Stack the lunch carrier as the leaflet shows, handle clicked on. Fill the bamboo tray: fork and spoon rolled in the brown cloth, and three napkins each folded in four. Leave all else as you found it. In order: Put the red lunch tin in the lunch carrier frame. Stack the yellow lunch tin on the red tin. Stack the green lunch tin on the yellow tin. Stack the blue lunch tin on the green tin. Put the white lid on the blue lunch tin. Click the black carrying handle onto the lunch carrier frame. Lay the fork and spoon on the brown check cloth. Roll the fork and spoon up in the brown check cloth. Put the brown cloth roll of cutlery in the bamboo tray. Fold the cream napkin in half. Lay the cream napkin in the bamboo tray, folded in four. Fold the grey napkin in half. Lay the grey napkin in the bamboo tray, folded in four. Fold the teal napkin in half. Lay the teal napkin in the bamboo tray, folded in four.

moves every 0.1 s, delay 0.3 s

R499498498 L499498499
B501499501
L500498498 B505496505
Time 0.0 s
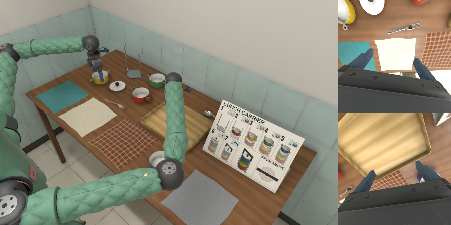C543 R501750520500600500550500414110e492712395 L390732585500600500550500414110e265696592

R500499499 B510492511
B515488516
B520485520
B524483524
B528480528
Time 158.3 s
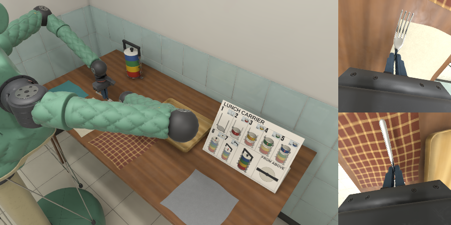C543 R443772512499600500567500574005e504665413 L396767577500600499433499426006e303665648

R495498511 L495499512 B494489500
R496499512 L495499512 B493489501
R496499512 L496498512e494497501 B493489500
R494499513 L495498513e494495501 B493488500
R495499514 L495499513e492500501 B492487501
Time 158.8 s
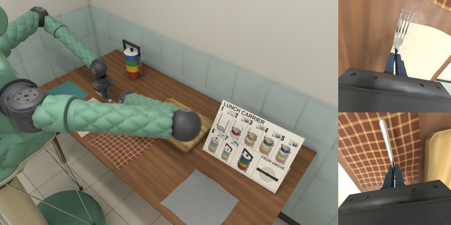C543 R443772511500600500567500574005e506666415 L396767577500600499433499426006e299664642

R495498514 L495499514e491501501 B492487500
R494498514 L495499514 B492487500
R495498514 L495498514 B492487500
R495499515 L494499515 B492486500
R495498515e499500523 L495499515 B492486501
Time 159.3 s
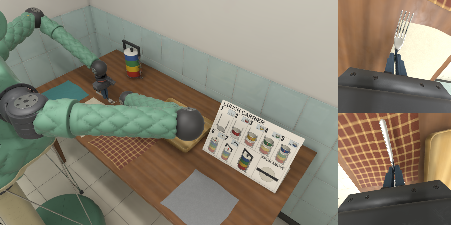C543 R443772511500600500567500574005e509667416 L396767577500600499433499426006e295662635

R495499515 L495499515 B491486501
R494499515 L495498516 B491486500
R494498515 L495498516 B491486500
R494498516 L495498516 B491485501
R495499515 L494498515 B491485501
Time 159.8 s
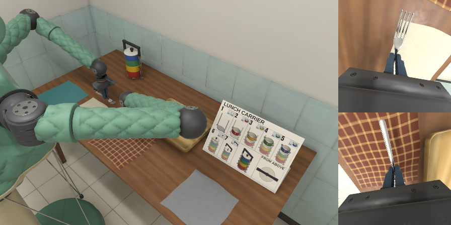C543 R443772512500600500567500574005e512667418 L396767577500600499433499426006e291662627

R495499515 L495498515e496497500 B491485500
R495498516 L495499516 B491485500
R495498516 L496498516 B491485500
R495499515 L495499515 B491485500
R495499515 L495499515501501500500 B491486501
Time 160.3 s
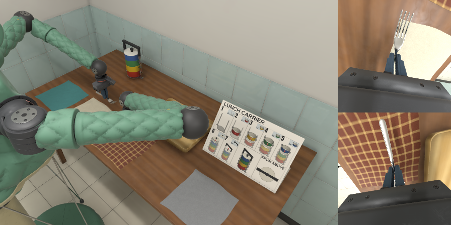C543 R443772512500600500567500575005e513668419 L396767577500600499433499426006e288660618

R495498516e496499522 L495499515 B491485501
R494498515e496499521 L495498515500500500500 B491485500
R495498515 L495498515 B491486500
R496499514500501500500 L495498514 B492486500
R495499515 L495499514 B492486500
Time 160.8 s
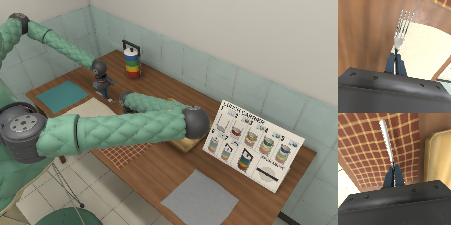C543 R443772512500600500566500575005e514667420 L396767577500600500433500426006e285660608

R496499514 L496499515 B492486501
R496498513 L496498514 B492487501
R496498513 L496498513 B492487500
R496499512 L496498512e504499501 B492487500
R496499512 L497498512 B492488501
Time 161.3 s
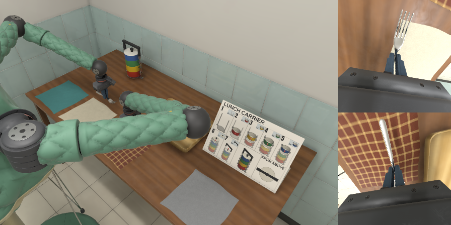C543 R443772512500600500567500574005e515669420 L396767578500600499433499426006e282660600

R496498511 L497498511 B493488500
R496498511 L496498511 B493489500
R497499511 L497498512 B493489501
R496499510 L496498511 B494489500
R497499510 L497498510 B494490500
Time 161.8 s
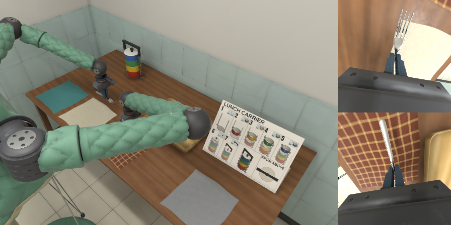C543 R443771512500600500567500574005e515670419 L397767577500600499433500426006e282659592

R498499509e495502513 L498498508 B494491500
R497499509e495501513 L497498508 B494491500
R497498507 L497498507 B495491500
R497498507 L498498507 B495492500
R498499506 L499498507 B496493501
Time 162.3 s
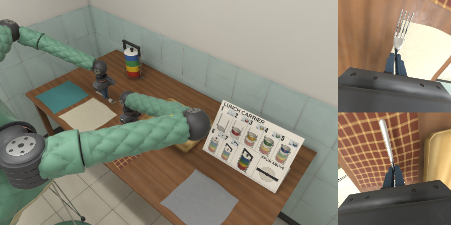C543 R443772512500600500567500574005e515670419 L396767578500600499433500426006e281659585

R498499506 L498498506 B496493501
R498498506 L498499505 B496494500
R498498504 L498498504 B497495500
R499498503 L498498504 B498495500
R499499503 L499498504 B498496500
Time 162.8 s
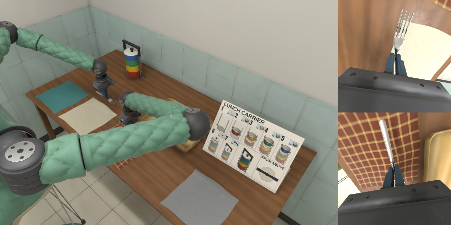C543 R443772512500600500567500574005e515670418 L396767577500600499433499426006e281659581

R499499503 L500498503 B498497500
R499499502 L499498502 B498497500
R499498500
R499498499 L499498499 B499499500
R500498500
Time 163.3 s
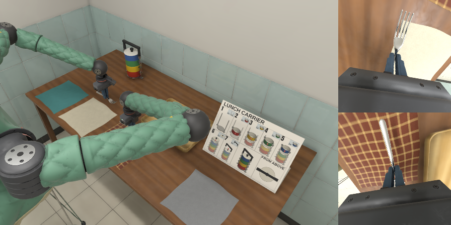C543 R444772512500600500567500574005e515670418 L397767578500600499433500425006e281659578

hold
hold
hold
hold
R500498498e499505502 L500497498e505504501
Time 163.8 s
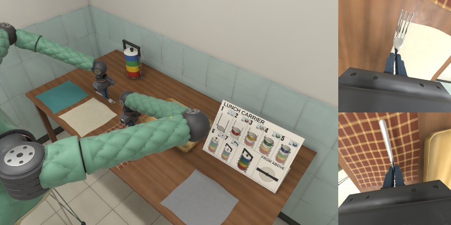C543 R444772512500600500567500574005e515670418 L397767578500600500433500426006e281659578

Re499506502 Le504508501
R500497499e499507503 Le503510501
Re499509503 Le503509501
Re500511501 Le503511500
Re500511501 L500497499e503513501
Re500511501 Le503514500
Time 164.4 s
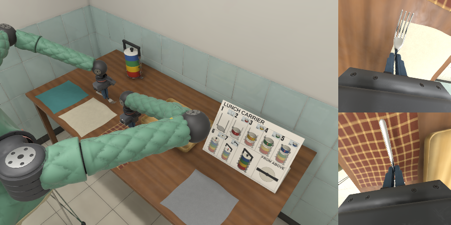C543 R444771512500600500567500574005e515672417 L396767577500600500433500426006e279662578

Re500511501 Le503513500
R499499498e500514501 Le502516500
Re500513501 Le502516500
Re500513501 Le503515500
Re500512501 Le503514500
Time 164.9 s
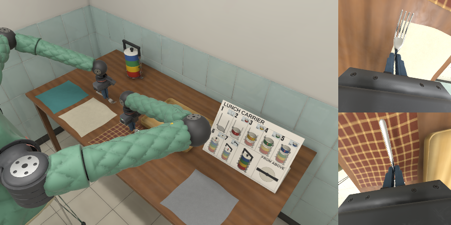C543 R444771512500600500567500574005e516677416 L396767577500600500433500426006e277668577

Le504512501
R500499499e499510502 Le505511501
Re499512502 L500499498e505511501
R500501498e499512502 L500501498e505511501
Re499506502 Le506506501
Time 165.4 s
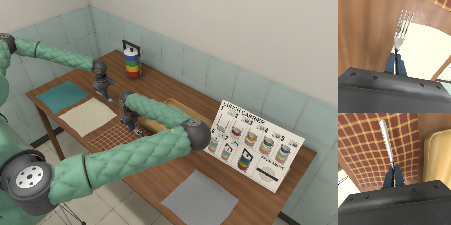C543 R444771512500600500567500574005e516680415 L397766578500600500433500425006e275674577

hold
hold
hold
hold
hold
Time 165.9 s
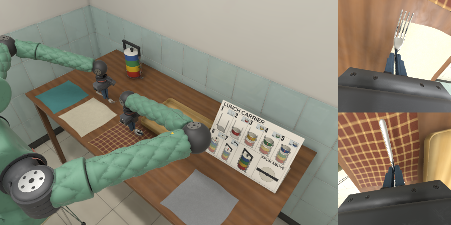C543 R444771512500600500567500574005e516683414 L397767577500600500433500426006e275676576

R499504499
R498508499
R497513499
R496517499500501500500
R496519499
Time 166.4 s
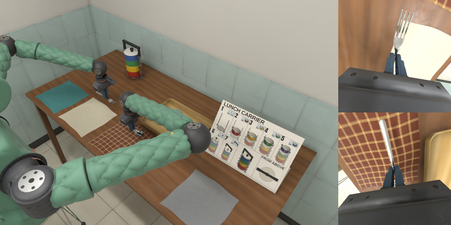C543 R443774512500600500567500574005e516684415 L397767577500600500433500426006e275676576

R496518499501501500500e497512507
R497514499
R498510499
R498506499
hold
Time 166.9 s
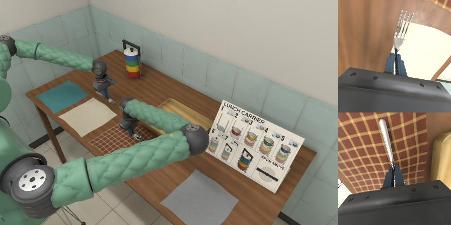C543 R441783512500600501568500573005e515689417 L397767577500600500433500426006e275676576

R500498499
hold
hold
hold
R501499498
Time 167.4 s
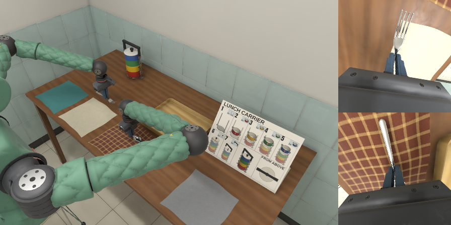C543 R441785512500600501568500573005e515690417 L397767577500600500433500426006e275676576

R502500498
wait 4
R500500498
R500502498
R500503499
R500503499
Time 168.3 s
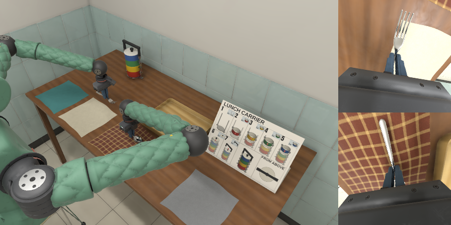C543 R441785512500600501568500573005e515691417 L397767577500600500433500426006e275676576

R499504499
R499503499
R500502499
R500501498
hold
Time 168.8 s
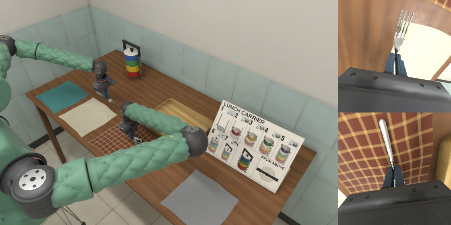C543 R441788512500600501568500573005e515692417 L397767577500600500433500426006e275676576

hold
hold
R500498499500500500525
hold
R500499499
hold
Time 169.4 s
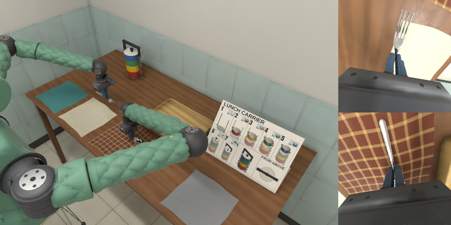C543 R441789512500600500568500573009e515693417 L397767577500600500433500426006e275676576

hold
hold
R500495499 L502498494
R500491499 L504499488
R500486499 L507499483
R500483498 L509499479
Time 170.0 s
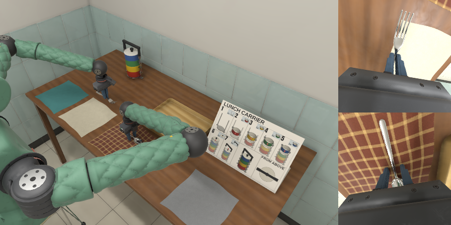C543 R441789512500600500568500573030e515693417 L397767577500600500433500425006e275676576

R502481498e499491502 L512500474
R505482497 L513500470
R509484496 L515500469e527500503
R513488494 L516501468
R517492492 L518501470
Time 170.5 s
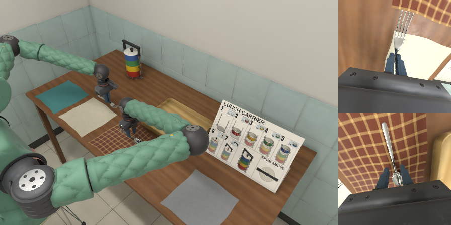C543 R442780512500600501568500573030e516687416 L402768565500600500433500426006e282676578

R520495491 L518501472
R521496491e504498488 L519502471
R521497491 L520502472
R521497491 L520501473
R522497490 L520502473500501500500e533503500
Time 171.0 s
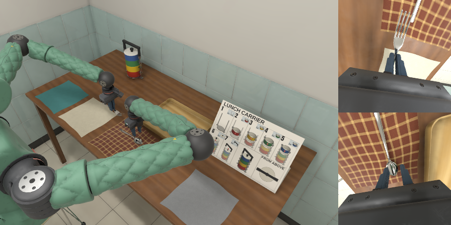C543 R452776508500600500568500573030e519685407 L412770549500600500433500426006e295676579

R522496490 L521502472e536502499
R522496490499499499500 L521502471e536504498
R522497491 L520502472e535506497
R521497491500500500500 L520502473e535506496
R521496491 L520501473500501499500
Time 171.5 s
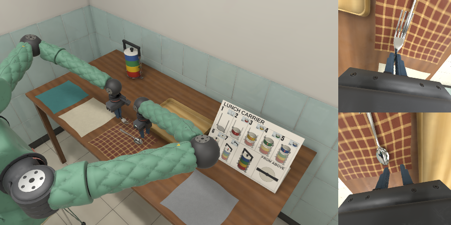C543 R464775503500600500567500574030e522683397 L424771534500600500433500426006e312676578

R521497491 L519502472
R521496491 L520502471
R521496491 L520502473e534506493
R519497492 L515506480
R515497494e501501494 L508509487
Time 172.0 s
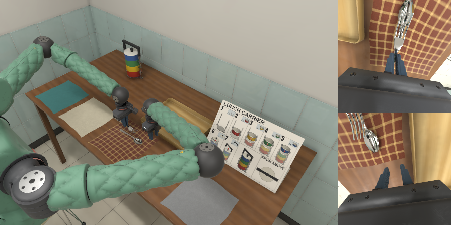C543 R476774499500600500567500574030e524683387 L435773519500600500432500427006e329678576

R510497496e500499499 L502511494
R506497497 L499509499
R503498498 L499505500
L499501500
hold
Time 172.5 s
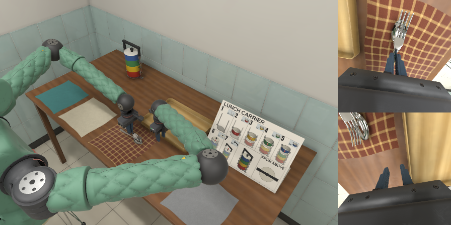C543 R484773496500600500567500574030e525682382 L440778513500600500432500427006e337681574

R499498500
hold
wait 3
R497498501
hold
hold
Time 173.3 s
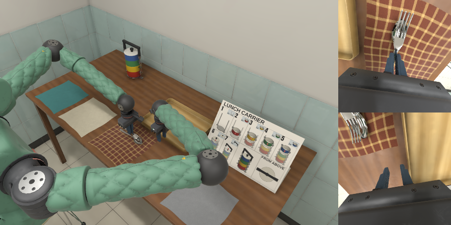C543 R484773496500600500567500574030e525682381 L440779513500600500432500427006e337682574

hold
L499500499
L499501499
L498502500
L498503500
L499503500
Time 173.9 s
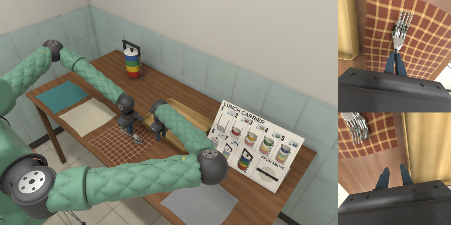C543 R484773496500600500567500574030e525682382 L440779513500600500432500427006e338682574

L499502500
L499502500
L499503499
L499503499
L499502500
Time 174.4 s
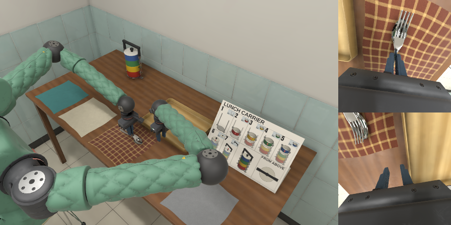C543 R484773496500600500567500574030e525682382 L440782513500600500432500427006e338683574

L499502500
L499503500
L498503500
L498502500
L499502500
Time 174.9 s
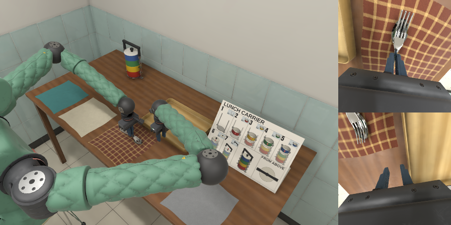C543 R484773496500600500567500574030e525682382 L440784513500600500432500427006e338684574

L499503499
L499503499
L499503500
L498498500
hold
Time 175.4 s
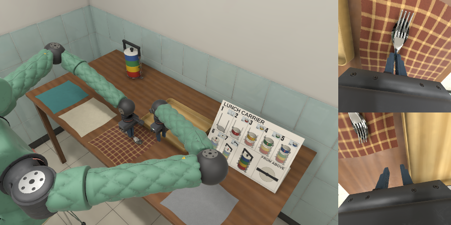C543 R484773496500600500567500574030e525682382 L440786513500600500432500427006e338686574

hold
hold
hold
hold
L499499500500500500524
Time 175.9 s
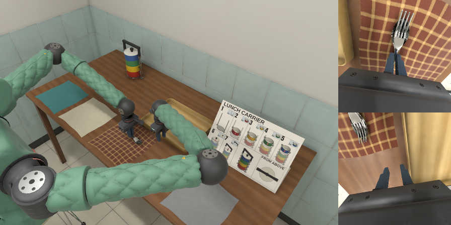C543 R484773496500600500567500574030e525682382 L440786513500600500432500427006e338686574

hold
hold
hold
hold
hold
hold
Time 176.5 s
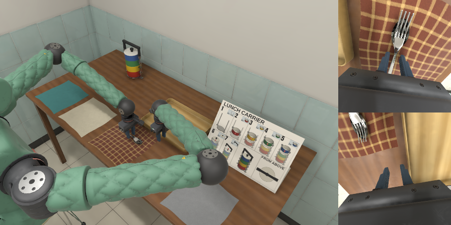C543 R484773496500600500567500574030e525682382 L440786513500600500432500427030e338686574

hold
R497499501 L499494499
R496499503 L499489499
R494499504 L499485500
R493499505 L498481501
R492500507 L497480505
R490500508 L496483510
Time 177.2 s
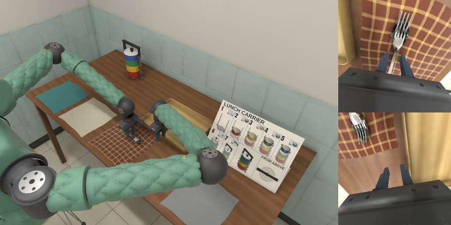C543 R483773497500600500567500574030e525682383 L440783513500600500432500427030e338684574

R489501509 L494489517
R490501509 L492495523e487497503
R490501508 L491498526
R490500508 L492498526500499500500
R490500508 L492498525
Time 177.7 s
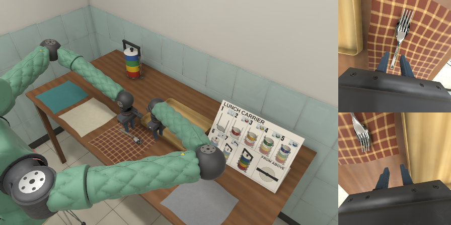C543 R479774501500600500567500574030e524683389 L438776519500600500432500427030e331680576

R490500508e496502517 L491499526
R491500508 L491499526
R492501507 L491499527501499500500
R493505505 L492499527
R495506503 L493500525
